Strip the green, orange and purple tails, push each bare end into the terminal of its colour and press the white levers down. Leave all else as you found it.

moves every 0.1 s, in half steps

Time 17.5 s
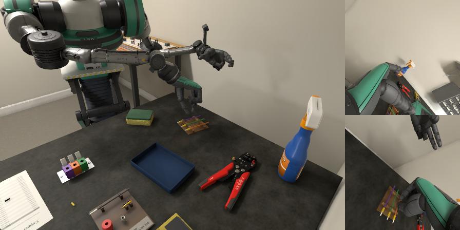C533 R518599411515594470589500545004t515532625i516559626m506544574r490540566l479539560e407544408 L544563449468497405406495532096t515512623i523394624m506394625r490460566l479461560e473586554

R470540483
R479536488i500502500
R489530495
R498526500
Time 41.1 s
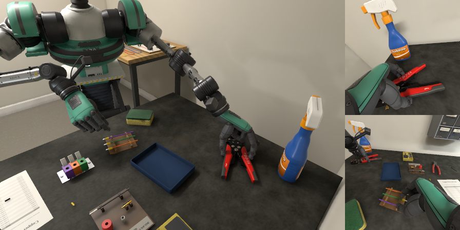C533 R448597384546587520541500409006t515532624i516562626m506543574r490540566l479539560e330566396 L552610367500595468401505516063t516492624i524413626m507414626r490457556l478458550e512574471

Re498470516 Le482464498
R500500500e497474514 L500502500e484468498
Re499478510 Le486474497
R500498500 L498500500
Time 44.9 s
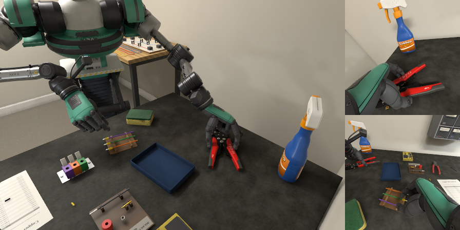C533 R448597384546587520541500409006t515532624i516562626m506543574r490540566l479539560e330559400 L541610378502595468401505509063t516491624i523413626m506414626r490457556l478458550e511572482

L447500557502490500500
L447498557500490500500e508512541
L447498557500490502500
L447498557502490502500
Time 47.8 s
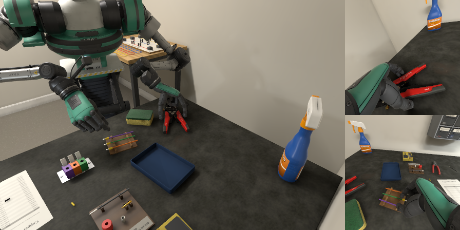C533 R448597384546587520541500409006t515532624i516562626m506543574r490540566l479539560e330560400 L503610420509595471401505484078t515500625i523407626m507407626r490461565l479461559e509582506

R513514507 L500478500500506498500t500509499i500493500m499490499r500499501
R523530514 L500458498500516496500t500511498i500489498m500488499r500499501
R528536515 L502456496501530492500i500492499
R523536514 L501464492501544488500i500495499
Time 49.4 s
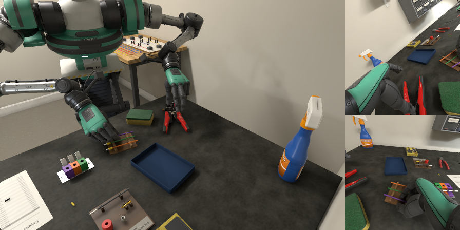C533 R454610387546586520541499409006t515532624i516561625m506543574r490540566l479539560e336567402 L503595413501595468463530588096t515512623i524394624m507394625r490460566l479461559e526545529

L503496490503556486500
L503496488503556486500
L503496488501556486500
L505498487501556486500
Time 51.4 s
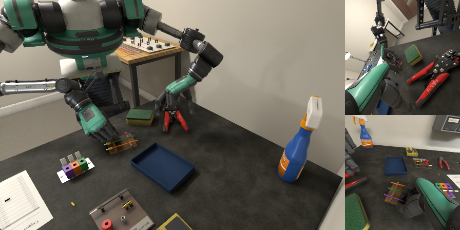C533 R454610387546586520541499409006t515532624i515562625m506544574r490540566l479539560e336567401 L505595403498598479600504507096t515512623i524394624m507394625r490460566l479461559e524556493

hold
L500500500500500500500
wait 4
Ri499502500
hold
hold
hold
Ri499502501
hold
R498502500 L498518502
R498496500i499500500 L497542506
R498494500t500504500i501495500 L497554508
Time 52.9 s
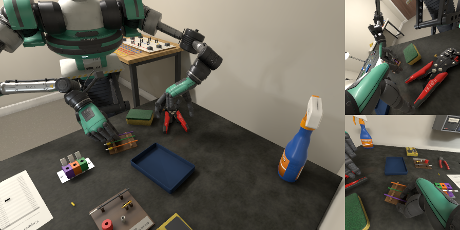C533 R454610388546587520541500409006t515532624i515562626m506543574r490540566l479539560e336567401 L504599403498598479600504507096t515512623i524394624m507394625r490460566l479461559e524557493

Ri501494500 L499546506
Rt500504500i501494500 L498536504e498504504
Rt500504500i501494500 L498532502
R500492500t500504500i501494499 L500528502
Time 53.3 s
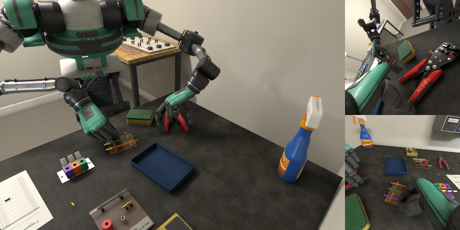C533 R454609388546587520541500409000t515536624i516556626m506543574r490540566l479539560e336567401 L504607404498598479600503507096t515512623i524394624m507394625r490460566l479461559e523559494

R500480502t500504500i500497499e501488492 L500528502
R503462506t499500500i500497499e503484488 L500518500
R507450511502502502500t501505498i501494498m500500499r500500499l500500499e511484487 L500508500
R523448534502508504500t501507497i502491497m500500497r500500497l501500497e537498488 L500502500
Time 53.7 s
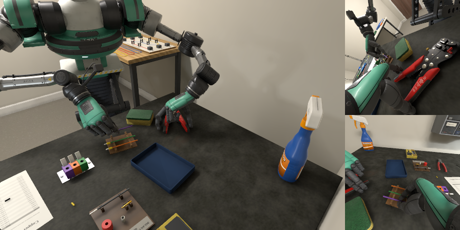C533 R454603389545587521540501408000t515537624i516553626m506543574r490540566l479539560e336564399 L504611404498598479600503507096t515513622i524394624m507394625r490460566l479461559e523560495

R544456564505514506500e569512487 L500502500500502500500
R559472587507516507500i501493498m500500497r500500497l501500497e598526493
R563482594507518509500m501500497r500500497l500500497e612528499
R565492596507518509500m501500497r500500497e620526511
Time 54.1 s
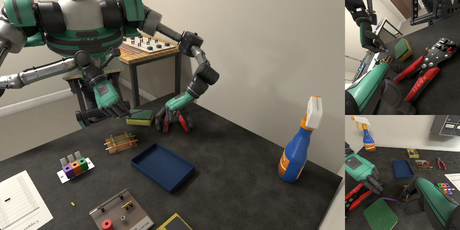C533 R463596402544588519532505405000t515538624i517552626m506544570r490540563l479539556e354568398 L504611404498598479600503506096t515513622i523394624m507394625r490460566l479461559e523560494

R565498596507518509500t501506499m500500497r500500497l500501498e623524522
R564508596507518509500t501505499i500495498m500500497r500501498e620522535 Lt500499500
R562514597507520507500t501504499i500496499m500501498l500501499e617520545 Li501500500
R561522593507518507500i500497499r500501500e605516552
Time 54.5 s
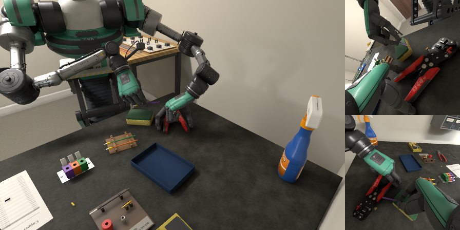C533 R477597424541590518516512402000t515537624i516552626m507544566r490541559l479540554e378573405 L504611404498598479600503506096t515513622i524394624m507394625r490460566l479461559e523560494

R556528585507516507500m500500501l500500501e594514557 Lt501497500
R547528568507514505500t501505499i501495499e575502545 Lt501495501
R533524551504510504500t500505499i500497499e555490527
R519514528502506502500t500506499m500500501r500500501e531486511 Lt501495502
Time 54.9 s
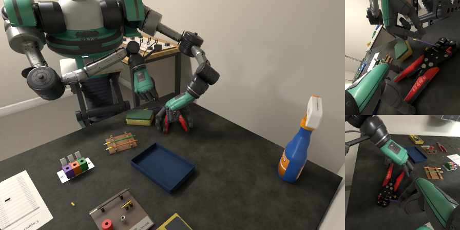C533 R487603438539591517506516402000t515539624i517550625m507544567r490541560l478540554e394573414 L504611404499598479600503506096t515512622i524394624m507394625r490460566l479461559e523560494

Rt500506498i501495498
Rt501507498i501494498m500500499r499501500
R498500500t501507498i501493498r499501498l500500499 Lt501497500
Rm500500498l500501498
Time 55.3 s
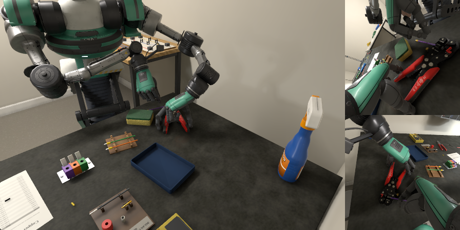C533 R487603440539591517505517402000t515540624i517551625m507544567r490542560l478540554e396572414 L504611404499598479600503506096t515511623i524394624m507394625r490460566l479461559e523560494

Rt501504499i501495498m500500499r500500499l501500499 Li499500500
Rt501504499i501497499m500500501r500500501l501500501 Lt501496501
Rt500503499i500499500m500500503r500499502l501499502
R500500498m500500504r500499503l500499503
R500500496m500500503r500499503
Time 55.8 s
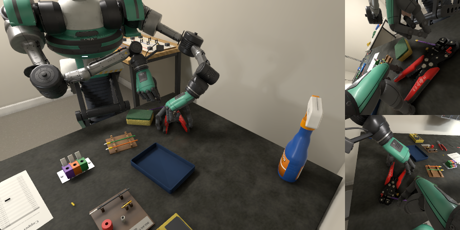C533 R487603440538591517505517402000t515539624i517550625m507544569r490541561l479540555e395573414 L504611404499598479600503506096t515511622i523394624m507394625r490460566l479461559e523560494

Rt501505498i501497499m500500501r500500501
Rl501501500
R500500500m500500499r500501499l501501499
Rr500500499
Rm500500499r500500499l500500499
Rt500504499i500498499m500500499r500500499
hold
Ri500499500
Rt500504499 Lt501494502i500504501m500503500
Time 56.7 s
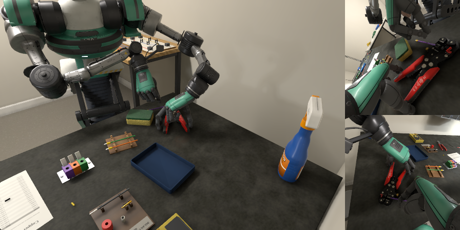C533 R487604439538591517505517402000t515538624i517549625m507544568r490541561l478540555e395573414 L504611404499598479600503506096t515511622i523394624m507394625r490460566l479461559e523560494

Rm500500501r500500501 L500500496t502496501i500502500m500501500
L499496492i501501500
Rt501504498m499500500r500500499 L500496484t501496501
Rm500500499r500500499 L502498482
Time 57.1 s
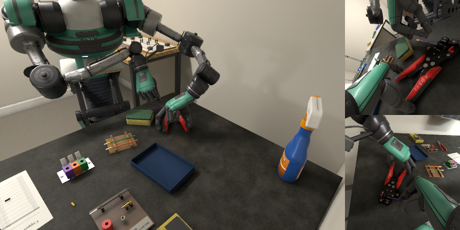C533 R487604439538591517505517402000t515539624i517550625m506544569r490541561l478540555e395573414 L504611403498598479600503506096t517507623i524396624m507395625r490460566l479461559e522560493

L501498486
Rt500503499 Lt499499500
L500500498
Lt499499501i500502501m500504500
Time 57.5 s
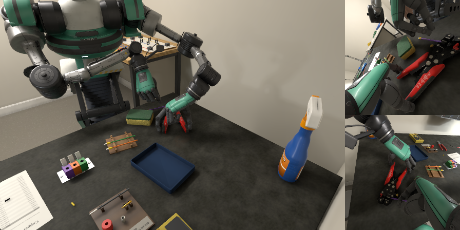C533 R487604439538591517505517402000t515539623i517550625m507544568r490541561l478540555e395573414 L505611401498598479600503506096t516506624i524396624m507395625r490460566l479461559e522560491

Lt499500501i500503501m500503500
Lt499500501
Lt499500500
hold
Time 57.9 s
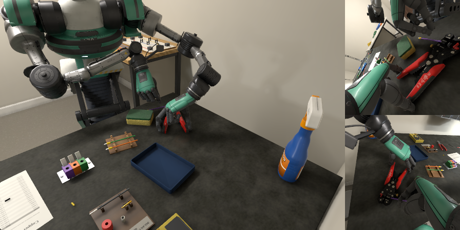C533 R487604439538591517505517402000t515539623i517550625m507544568r490541561l478540555e395573414 L505611401498598479600503506093t515507625i524399625m506398625r490460566l479461559e522560491

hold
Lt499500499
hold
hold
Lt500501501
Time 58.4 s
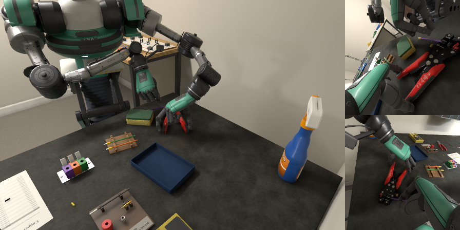C533 R487604439538591517505517402000t515539623i517550625m507544568r490541561l478540555e395573414 L505611401498598479600503506093t515507624i524399625m506398625r490460566l479461559e522560491

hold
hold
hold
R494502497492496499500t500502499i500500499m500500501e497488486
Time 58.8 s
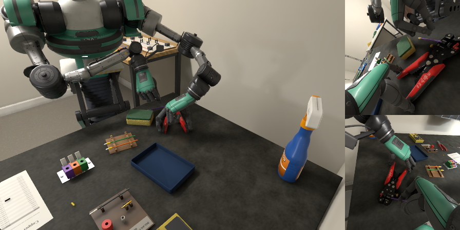C533 R487604439539591517505517402000t515539623i517550625m507544568r490541561l478540555e395573414 L505611401498598479600503506094t514508624i524399625m506398625r490460566l479461559e522560491

R485506493485494495500t500497500i499506501m500500503r500500502l500500502 Lt501500500
R477508490479492494500t500492500i499513501m500500505r500498503l500500503
R475510492477490494500t500492500i498517502m500500505r500498504
R481512492479490494500i499510499r500499503
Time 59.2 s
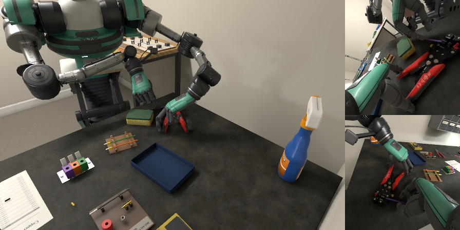C533 R484605437541591508511504401005t514532624i516560627m507544573r490539564l478540558e392571410 L505611401498598479600503506094t515508624i524399625m506398625r490460566l479461559e522560491

R487516495485494495500t500498500i499503499l500500501e489494487
R494518497r500501501
R498518500r500501501
R500520500500500500500t501501501l501499501
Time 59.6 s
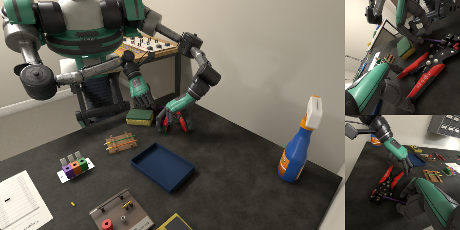C533 R482609436543590503513497401008t515530624i515563626m507544574r490540566l478540559e390571409 L505611401498598479600503506094t515508624i524399625m506398625r490460566l479461559e522560491

R498520500
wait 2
R502504500t499500500
Rt498500500
R500504500498500500500
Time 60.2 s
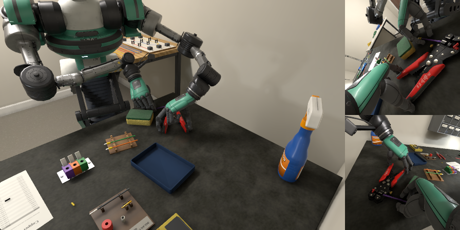C533 R482611436543590503513497401007t516532624i515563626m507544574r490540566l479539559e390572409 L505611401498598479600503506094t515508624i524399625m506398625r490460566l479461559e522560491

R500504500494500501500t498500500
R500502500488502499500
R500502500486502499500t497500500
R500502500488502499500
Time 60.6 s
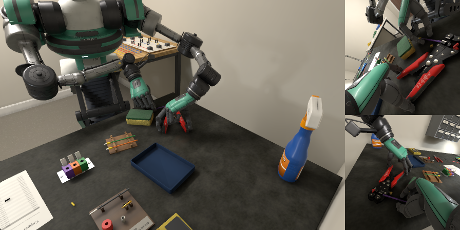C533 R482610437544590497513490401007t516532624i515563626m507544574r490540566l479539559e391571410 L505611401498598479600503506094t515508624i524399625m506398625r490460566l479461559e522560491

hold
hold
Rt497500500
Rt498504500i500496500
Rt499504500
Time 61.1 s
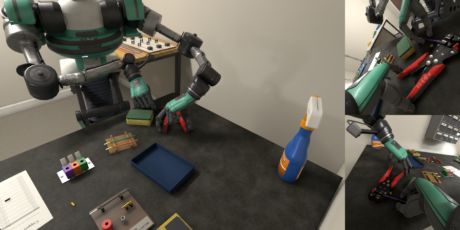C533 R482610437544590495513488401006t516532624i515563626m507544574r490540566l479539559e392571410 L505611401498598479600503506094t515508624i524399625m506398625r490460566l479461559e522560491

Rt499505500i500496500
Rt499504500i501496500
Rt499504500i501496500
Rt499504500i501495500
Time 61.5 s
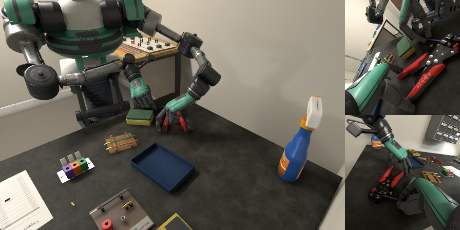C533 R482611436544590495513488401000t517538624i516557626m507544574r490540566l479539559e392571410 L505611401498598479600503506094t515508624i524399625m506398625r490460566l479461559e522560491

Rt498504500i500495500
Rt498504500i500495500
Rt499503498i501496498
Rt499507497i501492497m500500497r500500497l500500498
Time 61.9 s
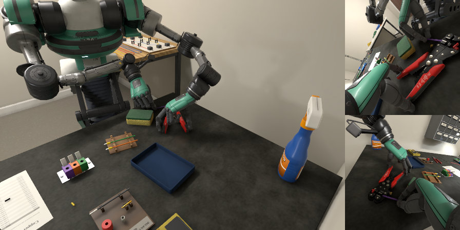C533 R482611436544590495512488401000t516539625i516554626m507544574r490540566l479539559e392571410 L505611401498598479600503506094t515508624i524399625m506398625r490460566l479461559e522560491

Rt500510496i502490496
Rm500500497r500500497l501500497
Rm500500497r500500497
Rm500500497r500500497l501501498
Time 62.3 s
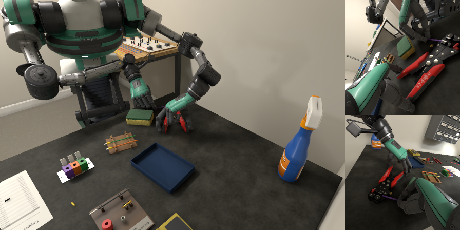C533 R482611436544590495512488401000t516540624i517553625m507544570r490540562l479539556e392571410 L505611401498598479600503506094t515508624i524399625m506398625r490460566l479461559e522560491

R498498500m500500497r500500497l500500498
R496492498
R496482498t500508497i501492497m500500497r500500497l500500498
R496474498t500503499i500497499m500500497r500501498l500501498
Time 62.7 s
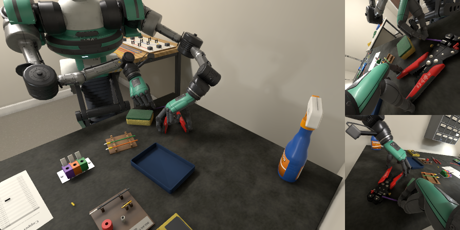C533 R481608436544590495512488401000t516542623i517551625m507544566r490540559l479540554e392571410 L505611401498598479600503506094t515508624i524399625m506398625r490460566l479461559e522560491

R498468500t500501500e505486491
R498464500t500502499i500497499m500501500r499502500l500501500 Lt499500500
R500470500t500504498i500495498m500500501
R500484500t501506498i501494498m500501500r500501500
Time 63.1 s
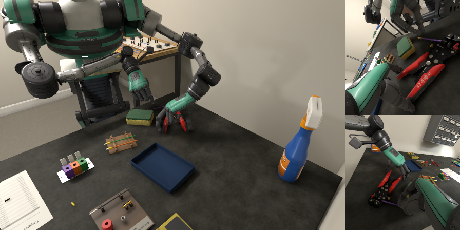C533 R481602436544590495512488401000t515541623i517552625m507544566r490542558l478541553e392569408 L505611401498598479600503506094t515508624i524399625m506398625r490460566l479461559e522560491

Rt501507498i501493498m500500499r500501499l500501499
Rt501508498i501492497m500500498r500501498
Rt501505499i501495498m500500497r500501498l500501498
R502502500t501504499i501497499m500500499r500500499l500500499 Lt501500500
R504506502t501498500i500503500m500499503r500499502l500500501
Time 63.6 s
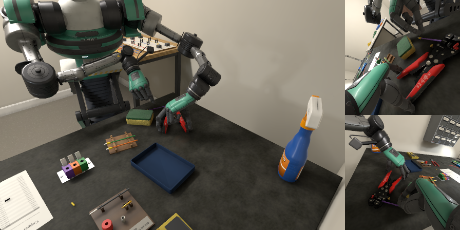C533 R481602436544590495512488401000t515541624i517552625m507545563r490543557l478542551e393569408 L505611401498598479600503506094t515508624i524399625m506398625r490460566l479461559e522560491

R506510503500498500500t500492500i499508500m500500506r500499505l501498506
R507512505t500491500i498510500m500499509r500498508l501497507
R506512503
R506514501m499500505r500498503
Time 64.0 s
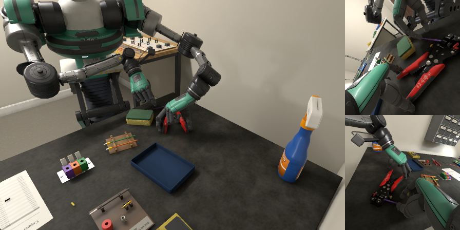C533 R483605437544590495513488402005t515532624i515562625m507543573r490540565l479539558e393569409 L505611401498598479600503506094t515508624i524399625m506398625r490460566l479461559e522560491

R504516502r500500502l500500502e495516511
R500518502m500500501l500500501e491524515
R498520500e491522513
R500522500
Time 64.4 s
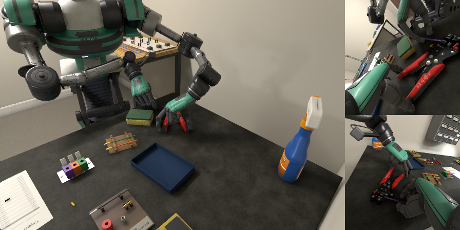C533 R483609437544590495513488402006t515532624i515563625m506544574r490540566l478539560e392573412 L505611401498598479600503506094t515508624i524399625m506398625r490460566l479461559e522560491

R500516500
R500508500
hold
Rt500501500i500498500
Rt500503500i501496500
hold
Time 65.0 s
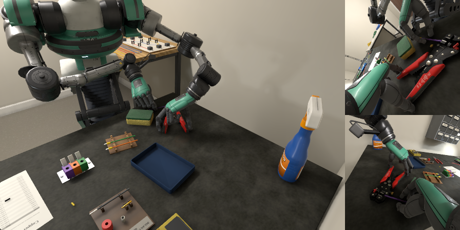C533 R483610437544590495513488402005t515532624i515562625m506543574r490540566l478539560e391574412 L505611401498598479600503506095t515508624i524399625m506398625r490460566l479461559e522560491

Rt499503500i500496500
Rt499503500i500496500
Ri500496500
Rt499503500i501495500
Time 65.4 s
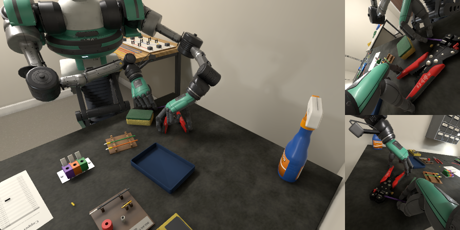C533 R483611437544590495513488402000t516537624i516556626m506543574r490540566l478539560e391574412 L505611401498598479600503506095t515508624i524399625m506398625r490460566l479461559e522560491

Rt499503501i501495500
hold
Rt499501499
Rt500505497i501493497m500500498r500500498l500501498
